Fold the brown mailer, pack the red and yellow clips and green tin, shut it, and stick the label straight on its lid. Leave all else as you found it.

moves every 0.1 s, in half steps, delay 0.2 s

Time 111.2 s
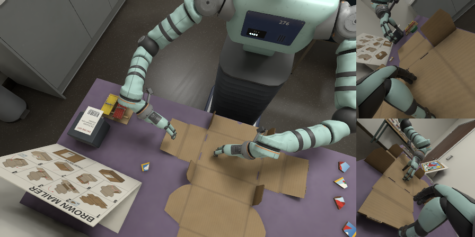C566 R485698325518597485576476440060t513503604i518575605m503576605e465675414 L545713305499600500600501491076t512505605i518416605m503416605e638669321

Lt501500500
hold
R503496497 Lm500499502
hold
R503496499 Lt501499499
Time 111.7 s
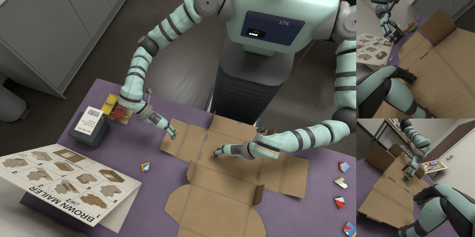C566 R485698325519597485576476440060t513503604i518575605m503576605e465675413 L545713305498600500600501491076t512505605i518416605m503417604e638669321

hold
hold
R500522500497500497500
R499546502494500494500
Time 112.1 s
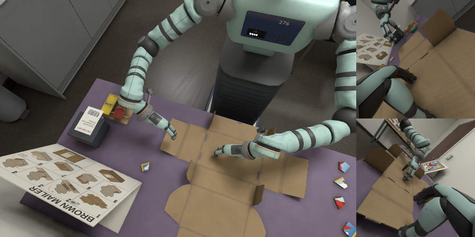C566 R485698325518597485576477440060t513503604i518575605m503576605e465675413 L545713305498600500600502490077t512506604i518416605m504416605e638669321

R499552502494500492500 Lt502499501
R503548499494500492500
R520526492491500489500
R540500488488500485500
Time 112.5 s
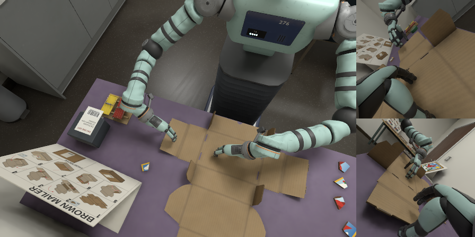C566 R485707325524595482575470441060t513503604i518575605m503576605e469680414 L545713305498600500600502490077t512506604i518416605m504416605e638669321

R545474485489500488500
R540454486494500494500
R540446486497498495500 Lt502498501
R540446486499496497500 Lm500498501
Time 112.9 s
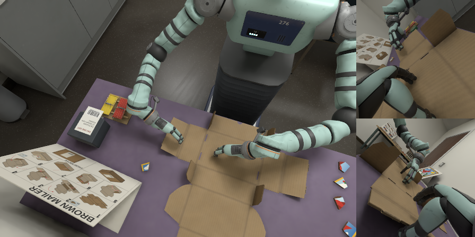C566 R493706322532591475572459444061t512501604i518575605m503576605e473685414 L545713305498600500600502490077t513506604i518416605m504417605e638669321

R543448485498494499500t501502501
R547452484501492498500t501503501
R552456484501492498500
R554460482500492500500
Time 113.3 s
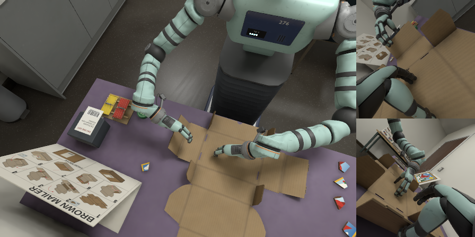C566 R503693318534591476574458447063t512500604i518575605m503576605e471681409 L545713305498600500600502490076t513505605i518416605m504417605e638669321

R557466481500492500500t502506500
R559472480498494499500
R559478480t502506500
R559486480 Lm499498502
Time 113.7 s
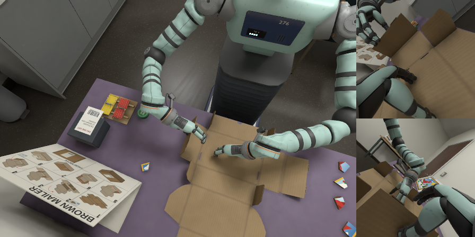C566 R515686314535591477577458452060t512502604i518575605m503576605e473679401 L545713305498600500600502490076t513505605i518416605m504416605e638669321

R558492479501500498500e528510467
R548494482
R493486502501500503500 Lm499498501
R438472522503500505500t501500500
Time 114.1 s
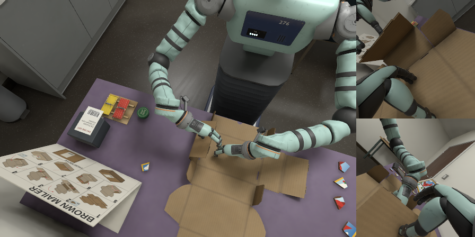C566 R527684310536591478577458452057t513506604i518575605m503576605e476679396 L545713305498600500600502490076t513505605i518416605m504416606e638669321

R417462529503500505500t501499500
R416454531503500505500t501498500
R422444527504500506500t500498500
R434440522504500506500 Lt501499500
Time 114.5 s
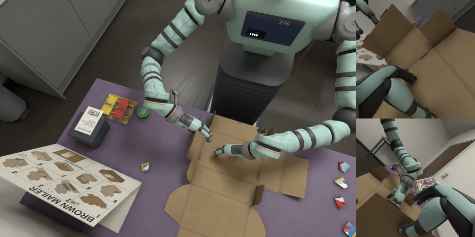C566 R512676316532593479579462451058t514505604i518575605m503576605e468672400 L545713305498600500600502490076t513505605i518416605m503416606e638669321

R461460515t499498500 Lm499498500
R488486504
R498496499
Lt502499500
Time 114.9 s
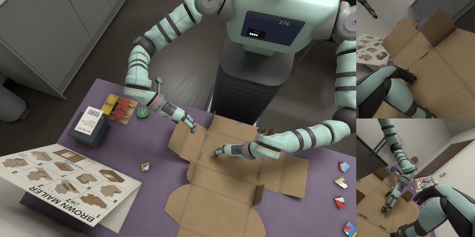C566 R502668319529594481579465450059t514504605i518575605m503576605e463665402 L545713305498600500600502490076t512505604i518416605m503416605e638669321

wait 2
R500500500
hold
R500500500
Lt502499501m500499501
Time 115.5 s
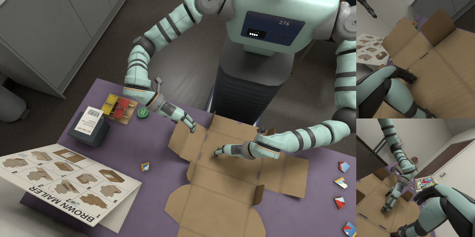C566 R502668319529594481579465450060t513503605i518575605m503576605e463664402 L545713305498600500600502490076t513505604i518416605m503416605e638669321

hold
hold
R532504525507498511500t499505500i500495500m500495500
R564510549513496519500
R572516556514496521500i500495500m500495500 Lm499498502
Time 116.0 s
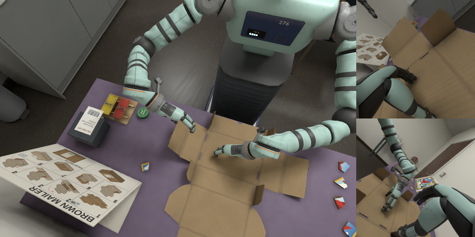C566 R502668319529594481579465450060t513503605i518575605m503576605e463665402 L545713305498600500600502490076t513505605i518416605m504416605e638669321

R570520555511496523500t500504500i500495500m500495500e497492503 Lt501499500
R565532553503498522500t500504500i500495500m500495500e502510507
R559544551494500519500t500504500i500495500m500495500
R554554547489500520500t500504500i500495500m500495500
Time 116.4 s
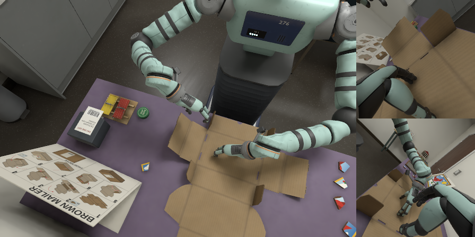C566 R516672331514599490585483450049t512508605i518570605m503570605e461662404 L545713305498600500600502490076t513505605i518416605m503416605e638669321

R551560544487500521500t500504500i500495500m500495500
R544560540486500516500t500504500i500495500m500495500
R534556532489500513500t500504500i500495500m500495500e524550523
R519548519t500504500i500495500m500495500
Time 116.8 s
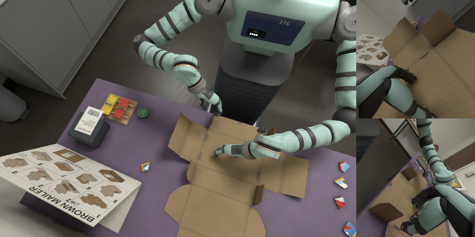C566 R528684342497598483587494450039t512512605i518563605m503564605e463669409 L545713305498600500600502490076t513505605i518416605m503416606e638669321

R506542506497500501500t500504500i500495500m500495500
R502540501t500505500i500495500m500495500
R502536501t500505500i500495500m500495500 Lm499499500
R500520500t500505500i500495500m500495500
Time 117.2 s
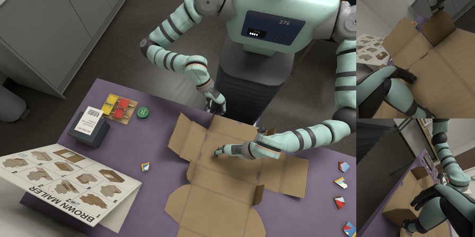C566 R532696346492597477587496450028t513517605i518557605m503558605e467678414 L545713305498600500600502490076t513505605i518416605m503416606e638669321

R500506500t500505500i500495500m500494500
Rt500505500i500495500m500494500 Lm500499501
Rt500505500i500494500m500494500
Rt500505500i500494500m500494500
